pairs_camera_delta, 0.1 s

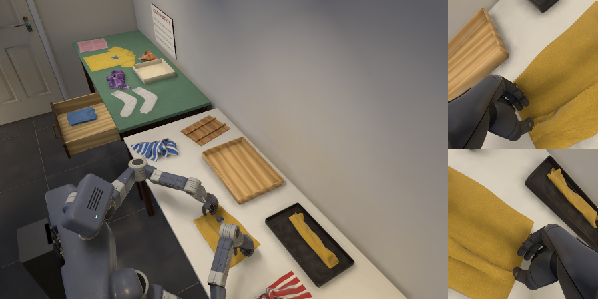R 67 465 1457, -18 81 56, 81 -20 55, 20, tips 15 29 124, 21 64 125, 4 64 125, -13 65 122, -27 66 109. L -79 322 1619, -18 81 56, -83 18 -52, 21, tips 15 -29 124, 21 -65 125, 4 -64 125, -12 -65 122, -28 -67 109. Base. Camera 2159, 0 -75 -66

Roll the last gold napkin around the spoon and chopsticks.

R: position x=+11 y=-10 z=+3 rotation rx=+1.4 ry=+0.4 rz=-2.7 grip=+1 thumb thumb_x=-1 thumb_y=+0 thumb_z=+0 index index_x=+0 index_y=+0 index_z=+1 middle middle_x=+0 middle_y=+0 middle_z=+0 ring ring_x=+0 ring_y=+0 ring_z=+0 little little_x=+0 little_y=+0 little_z=+0 | L: position x=+6 y=-10 z=+2 rotation rx=+1.4 ry=+0.7 rz=-2.3 grip=-1 thumb thumb_x=+0 thumb_y=+0 thumb_z=+0 index index_x=+0 index_y=+0 index_z=+0 middle middle_x=+0 middle_y=-1 middle_z=+0 ring ring_x=+0 ring_y=+0 ring_z=+0 little little_x=+0 little_y=+0 little_z=+0 | base forward=+0 left=+0 turn_left=+0.0
